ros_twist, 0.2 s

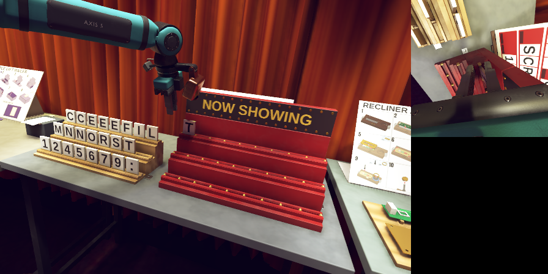R 497 -375 227, 29 -7 -96, 93 -20 30, 20. Camera -261 -570 400, 94 9 -32, 12 -99 9

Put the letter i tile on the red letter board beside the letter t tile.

twist: {linear: {x: 0.050, y: 0.204, z: -0.060}, angular: {x: 0.11, y: 0.64, z: 0.00}}
gripper: {position: 0.020}
